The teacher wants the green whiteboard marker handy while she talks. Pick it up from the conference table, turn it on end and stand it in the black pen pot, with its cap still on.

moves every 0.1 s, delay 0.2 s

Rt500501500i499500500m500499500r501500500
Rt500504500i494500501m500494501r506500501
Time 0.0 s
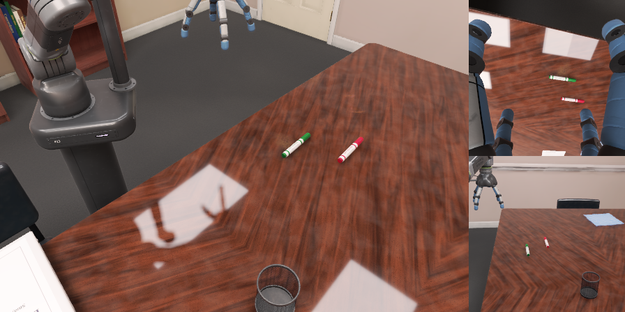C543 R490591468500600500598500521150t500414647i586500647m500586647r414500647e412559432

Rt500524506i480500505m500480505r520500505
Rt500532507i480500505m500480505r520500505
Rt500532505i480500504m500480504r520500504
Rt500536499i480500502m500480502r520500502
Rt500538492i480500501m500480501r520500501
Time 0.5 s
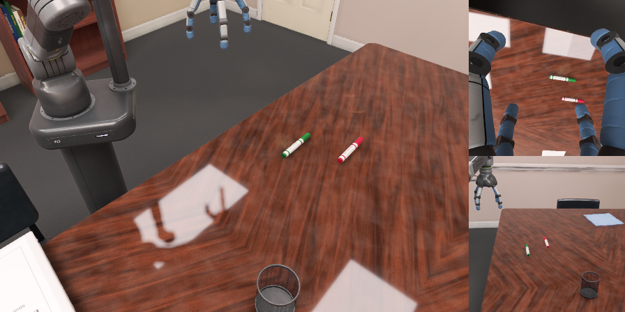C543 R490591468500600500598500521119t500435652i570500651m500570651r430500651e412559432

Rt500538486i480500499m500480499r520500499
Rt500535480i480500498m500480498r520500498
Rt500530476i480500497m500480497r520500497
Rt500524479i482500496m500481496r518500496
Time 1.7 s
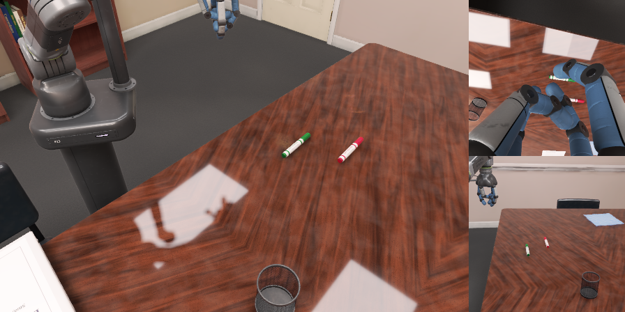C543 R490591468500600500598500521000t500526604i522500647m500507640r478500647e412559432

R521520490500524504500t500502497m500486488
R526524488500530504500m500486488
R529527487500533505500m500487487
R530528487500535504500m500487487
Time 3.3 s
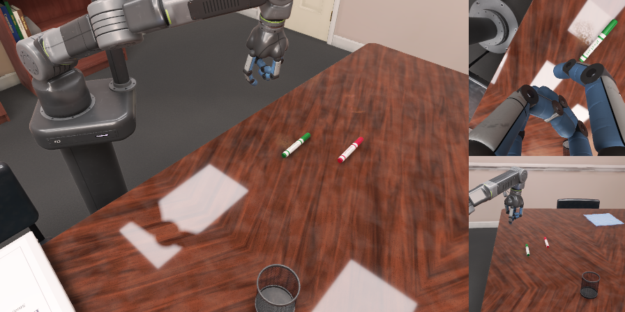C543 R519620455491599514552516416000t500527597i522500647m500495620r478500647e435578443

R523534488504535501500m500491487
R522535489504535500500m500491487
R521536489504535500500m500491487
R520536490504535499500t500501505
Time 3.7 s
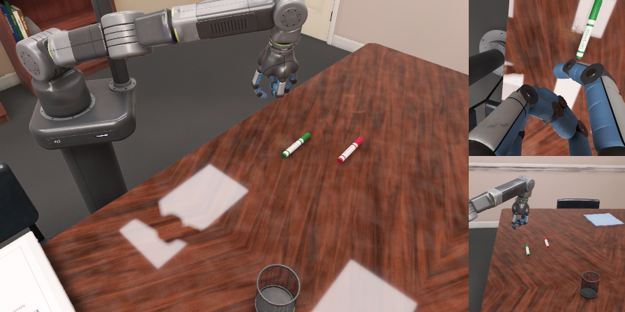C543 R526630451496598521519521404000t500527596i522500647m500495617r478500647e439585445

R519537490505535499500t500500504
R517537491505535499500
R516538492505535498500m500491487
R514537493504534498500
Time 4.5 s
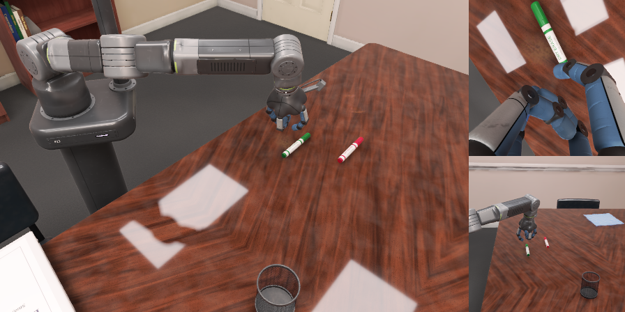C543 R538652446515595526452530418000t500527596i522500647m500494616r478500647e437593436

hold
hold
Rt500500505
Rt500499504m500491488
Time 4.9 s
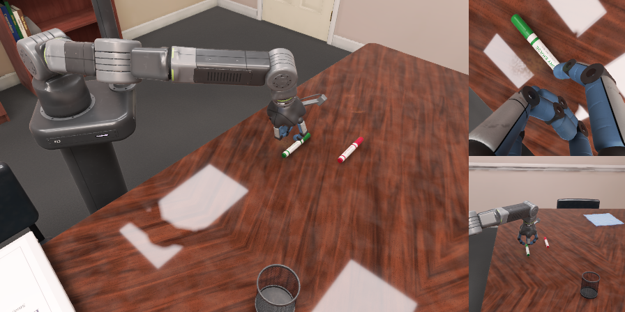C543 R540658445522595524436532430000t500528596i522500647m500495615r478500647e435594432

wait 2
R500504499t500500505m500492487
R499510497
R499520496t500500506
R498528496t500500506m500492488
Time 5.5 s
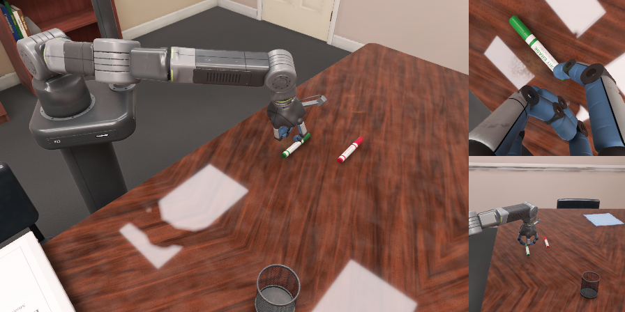C543 R540659445522595524436532431000t500528595i522500647m500494615r478500647e434593431

R499532497
R499531498
R500527499t500500504
R500522500
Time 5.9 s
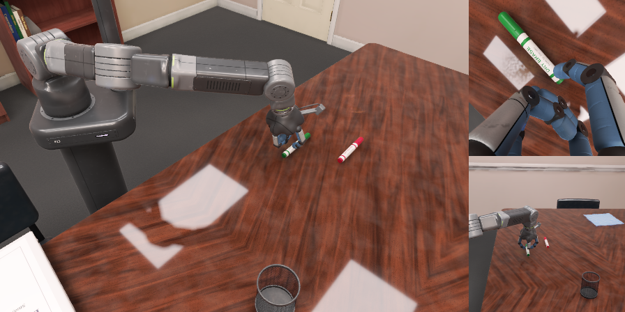C543 R539666444522595524436532431000t500528596i522500647m500495615r478500647e434597430

R500516500
R500511500
Rt500500505
Rt500500506
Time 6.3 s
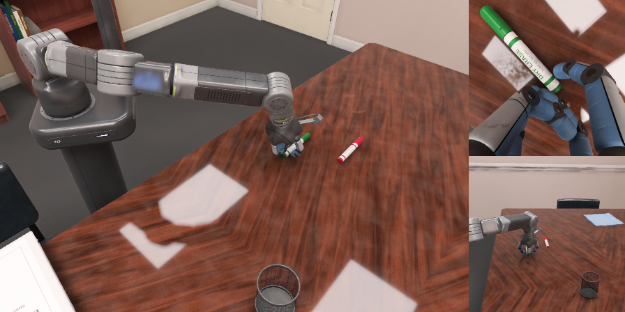C543 R539673444522595524436532431000t500528595i522500647m500495615r478500647e435600430

R500501500
hold
Rr500500499
Ri500500499
Rt500500504i502500499r502500499
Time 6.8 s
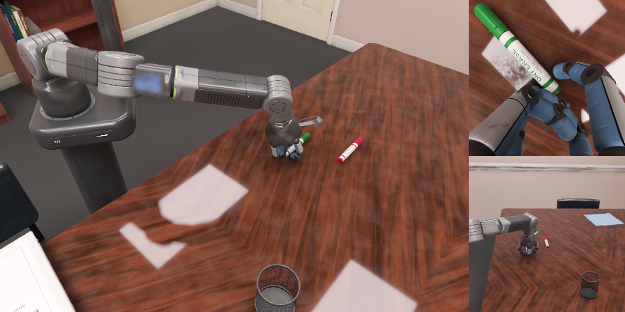C543 R539674444522595524436532431000t500528595i522500647m500495615r478500647e435601430

Ri492500500r512500497
Ri485500494r517500491
Ri483500492r517500491
Rt500500505i483500491r516500490
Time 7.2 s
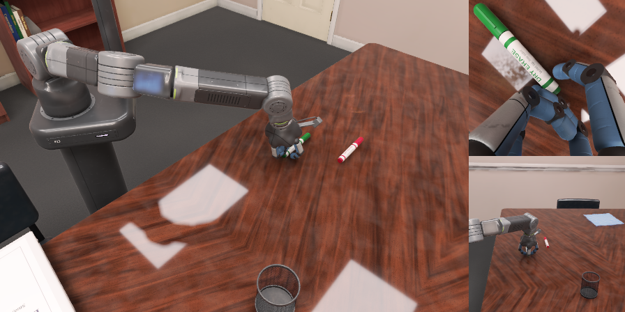C543 R539675444522595524436532431000t500528595i519500647m500495615r485500645e435601430

Rt500500506i483500491r516500490
hold
Ri483500490r515501490
Rr514501491
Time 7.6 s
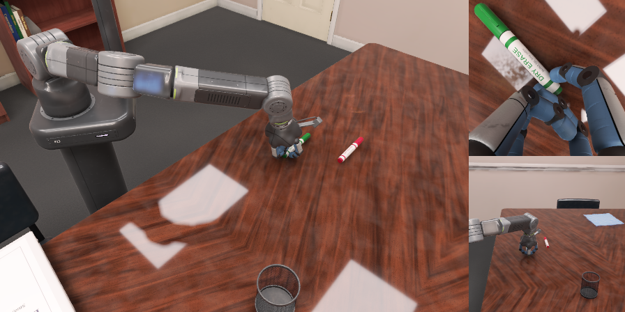C543 R539675444522595524436532431000t500528595i516500645m500495615r490500641e435601430

hold
Rt500500504
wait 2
R500491499
R500481497499499500500
R499467492495495500500
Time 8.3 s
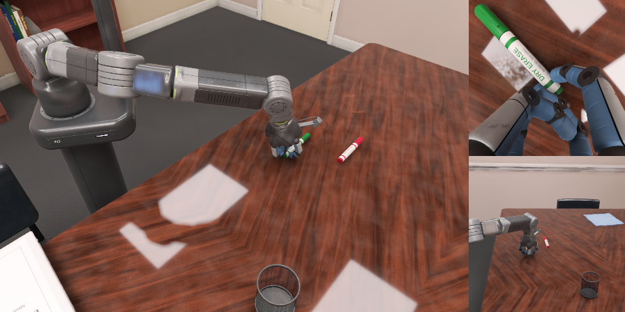C543 R539675444522595524436532431000t500528595i516500645m500495615r490500641e435601430

R498458487490492501500
R497450478485488501500
R497447470482486502500
R495447460480484502500
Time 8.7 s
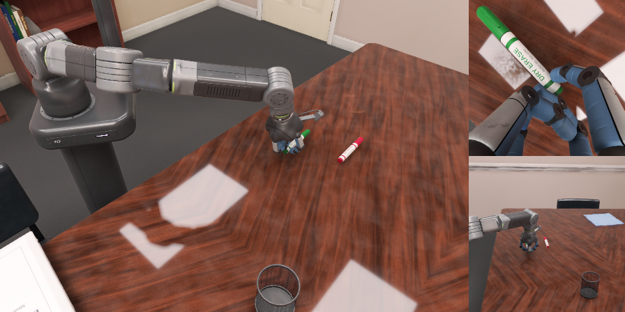C543 R539665441521596519439528426000t500528595i516501645m500494615r490500641e435595431

R494450455479484502500
R493453450479483502500
R493456448479484502500
R493460445479484502500
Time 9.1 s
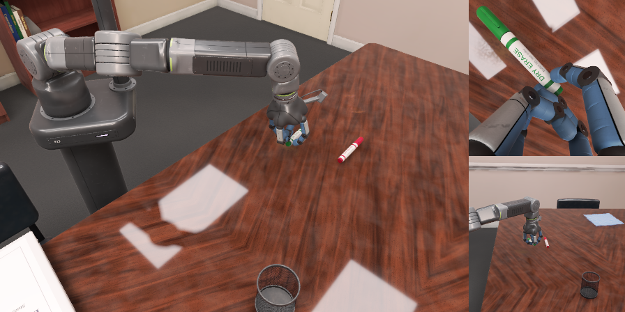C543 R538652431518598505450513414000t500528595i516501645m500495615r490500641e435590434

R492464443478484501500
R492466442478483501500
R492469440478483501500
R491471439478484502500
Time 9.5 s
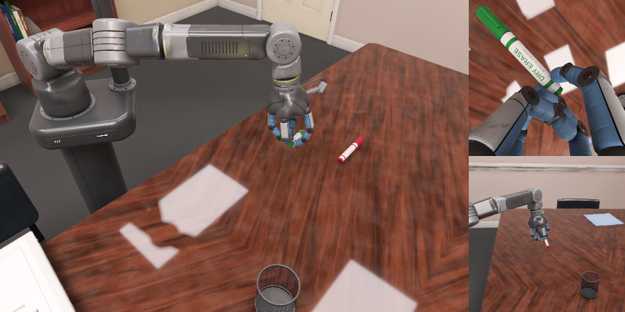C543 R536639415517598487465493406000t500528595i516501645m500494615r490500641e435585436

R491473438479484502500
R491475437479484502500
R491477436479484501500
R491479435479483501500
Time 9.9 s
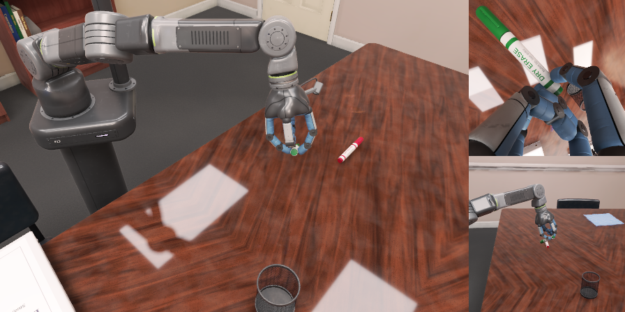C543 R533630396520593468482471406000t500528595i516501645m500494615r490500641e431581434

R490481435478483501500
R490483434478483501500
R490486434478484501500
R490488433479484502500e481495484
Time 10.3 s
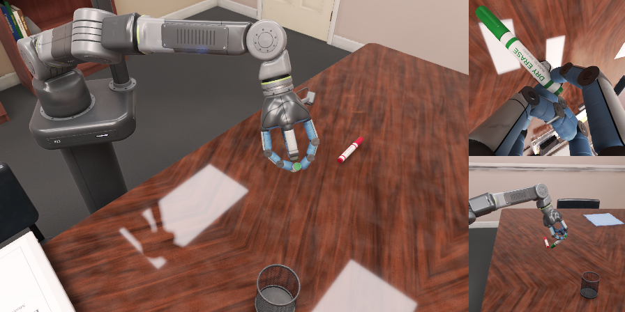C543 R530623376525584453498451413000t500528595i516501645m500494615r490500641e427579430

R490490433479484502500
R490492432479483502500
R490494432479483501500
R490497435480484501500
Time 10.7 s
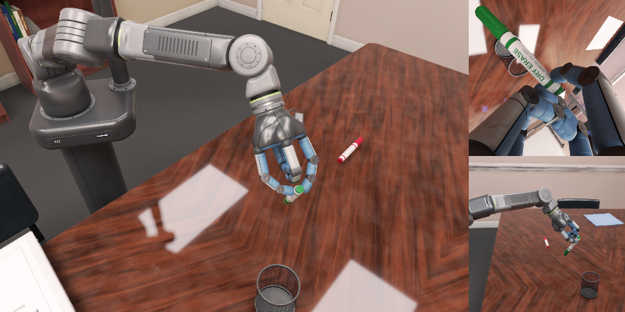C543 R527618353534571439515432429000t500528595i516501645m500494614r490500641e420578423

R490499440481486501500
R492500451484488501500
R494502461487491500500
R496501475492494500500
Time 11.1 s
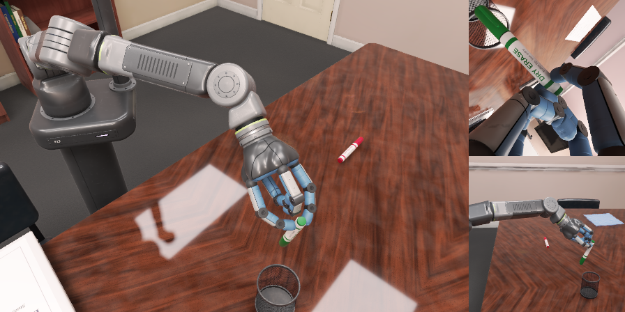C543 R525617336543560432525420445000t500528595i516501645m500494615r490500641e416580419

hold
hold
hold
hold
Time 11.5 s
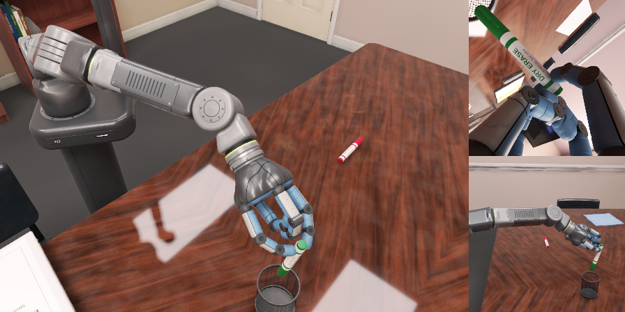C543 R524617326548553430530415456000t500528595i516501645m500494615r490500641e414583416

hold
R500509500
R501519500
R501534499
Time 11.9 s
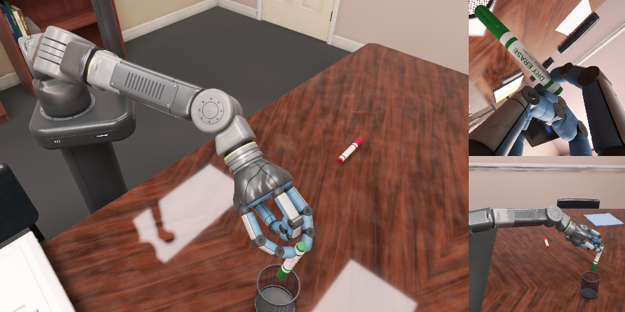C543 R524617326548552430530415457000t500528595i516501645m500494615r490500641e414583416

R501544499
R501552500
R500554500
R500551501
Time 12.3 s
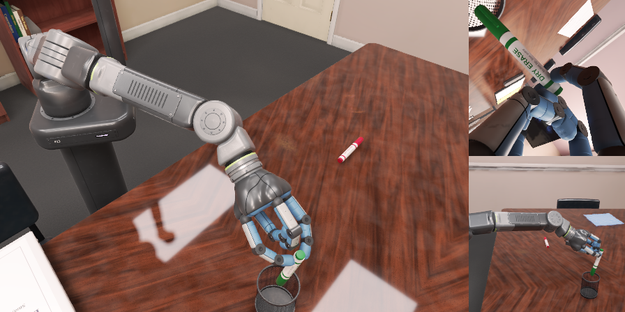C543 R524625325548552430530415457000t500528595i516501645m500494615r490500641e415585415

R500546500
R500537500
R500529500
R500520501
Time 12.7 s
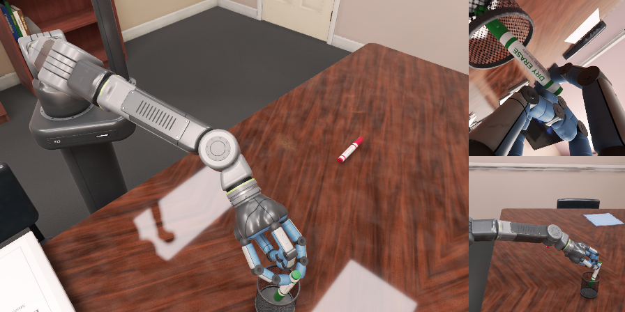C543 R524640325548552430530415457000t500528595i516501645m500494614r490500641e416590414

R500513501
R500508500
R500504500
hold
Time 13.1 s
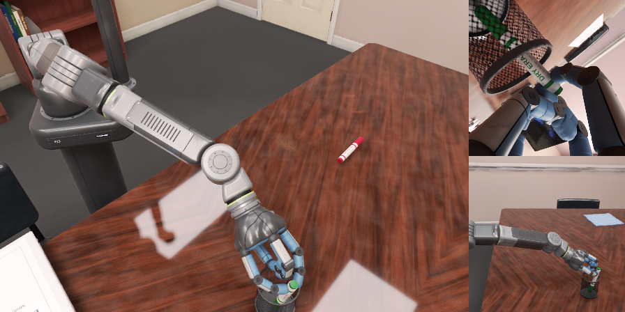C543 R524648325548552430530415457000t500528595i516501645m500494615r490500641e417593414

hold
Rt500500506i502500498r496500499
Ri508499499r492500499
Ri508499499r492499499
Ri508499499m500492488r492499499
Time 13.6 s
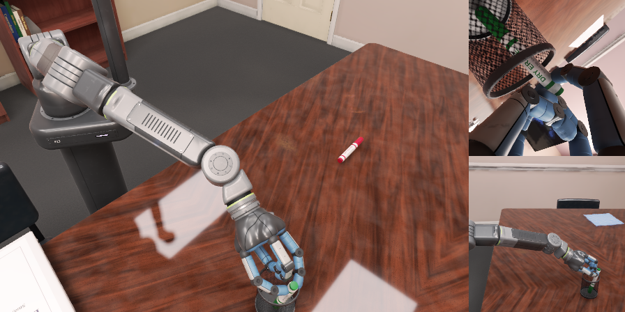C543 R524649325548552430530415457000t500528595i517502645m500494615r489502640e417593414

Ri512499501r488499502
Rt500500504i510499502r484499505
Rr488499505
Ri503500502r493500504
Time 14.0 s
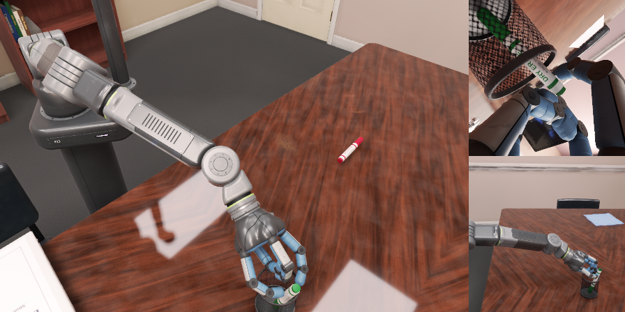C543 R524649325548552430530415457000t500528595i529501644m500494615r477501640e417593414

Rt500500505i501500501r497500503
hold
Rt500500506
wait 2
R498493503
